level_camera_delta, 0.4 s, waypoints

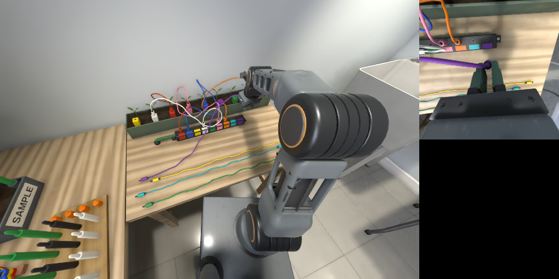R 174 435 530, 1 94 34, 89 -16 42, 13. Base. Head 1 53. Camera 603, 0 80 60, 100 0 0

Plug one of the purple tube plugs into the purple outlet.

R500558522517523524487 B500500500
